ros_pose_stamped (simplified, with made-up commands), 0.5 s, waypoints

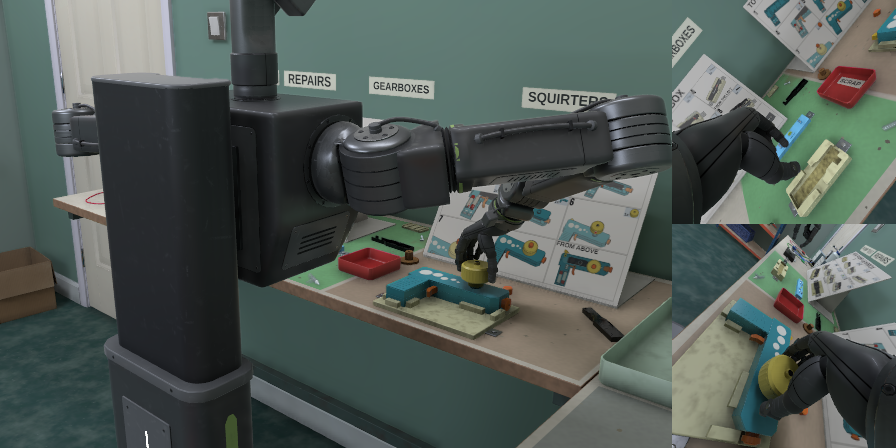R 453 -133 875, 0 -2 -100, 26 96 -2, 62, tips 13 2 105, 17 77 105, 3 77 105, -11 77 102, -23 77 91. L 401 334 937, 0 0 -100, -97 26 0, 13, tips 13 -21 104, 13 -58 105, 6 -36 62, -9 -33 55, -18 -33 50. Base. Camera -602 -738 1323, 71 64 -29, 67 -74 -1
right_pose: {position: {x: 0.4535, y: -0.1331, z: 0.8750}, orientation: {x: -0.133, y: -0.991, z: 0.009, w: 0.001}}
right_gripper: {position: 0.0624}
right_thumb: {thumb_x: 0.0127, thumb_y: 0.0017, thumb_z: 0.1047}
right_index: {index_x: 0.0174, index_y: 0.0767, index_z: 0.1054}
right_middle: {middle_x: 0.0029, middle_y: 0.0766, middle_z: 0.1054}
right_ring: {ring_x: -0.0110, ring_y: 0.0765, ring_z: 0.1017}
right_little: {little_x: -0.0227, little_y: 0.0770, little_z: 0.0910}
left_pose: {position: {x: 0.4010, y: 0.3342, z: 0.9373}, orientation: {x: 0.609, y: -0.793, z: -0.002, w: 0.000}}
left_gripper: {position: 0.0133}
left_thumb: {thumb_x: 0.0128, thumb_y: -0.0211, thumb_z: 0.1044}
left_index: {index_x: 0.0127, index_y: -0.0579, index_z: 0.1050}
left_middle: {middle_x: 0.0055, middle_y: -0.0361, middle_z: 0.0625}
left_ring: {ring_x: -0.0087, ring_y: -0.0335, ring_z: 0.0550}
left_little: {little_x: -0.0183, little_y: -0.0329, little_z: 0.0498}
base: {forward: 0.0000, left: 0.0000, turn_left: 0.000}

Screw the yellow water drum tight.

right_pose: {position: {x: 0.4532, y: -0.1350, z: 0.8756}, orientation: {x: 0.337, y: -0.941, z: 0.002, w: 0.002}}
right_gripper: {position: 0.0626}
right_thumb: {thumb_x: 0.0126, thumb_y: 0.0012, thumb_z: 0.1043}
right_index: {index_x: 0.0175, index_y: 0.0763, index_z: 0.1054}
right_middle: {middle_x: 0.0029, middle_y: 0.0764, middle_z: 0.1054}
right_ring: {ring_x: -0.0110, ring_y: 0.0767, ring_z: 0.1017}
right_little: {little_x: -0.0229, little_y: 0.0773, little_z: 0.0910}
left_pose: {position: {x: 0.4011, y: 0.3342, z: 0.9370}, orientation: {x: 0.609, y: -0.793, z: -0.002, w: 0.000}}
left_gripper: {position: 0.0134}
left_index: {index_x: 0.0125, index_y: -0.0580, index_z: 0.1050}
left_middle: {middle_x: 0.0052, middle_y: -0.0362, middle_z: 0.0620}
left_ring: {ring_x: -0.0088, ring_y: -0.0335, ring_z: 0.0551}
left_little: {little_x: -0.0181, little_y: -0.0329, little_z: 0.0499}
